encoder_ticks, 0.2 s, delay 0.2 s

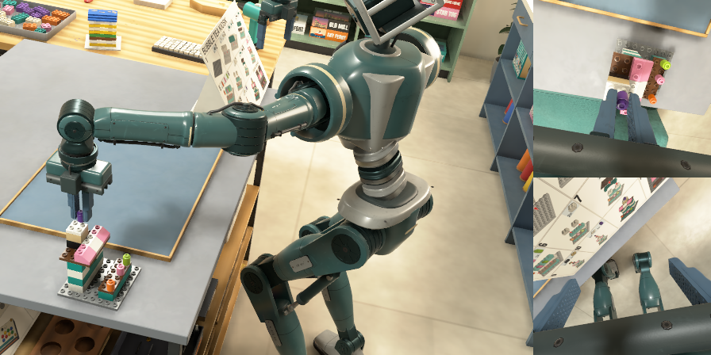R joints 116 26 -91 98 -66 97 -106, 411 -67 249, 0 0 -100, 0 -100 0, 110. L joints 49 110 -57 56 -75 93 70, 167 765 167, 0 -1 -100, -87 -49 0, 14. Torso joints 315. Base. Camera -687 1328 979, 49 -66 -57, -74 -66 13
3363,2344,1012,3167,1301,3147,837,110,2602,3303,1401,2689,1191,3100,2841,14,315,0,0,2048

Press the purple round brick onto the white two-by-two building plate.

3363,2344,1012,3167,1301,3147,837,110,2610,3305,1378,2697,1200,3085,2842,7,315,0,0,2048
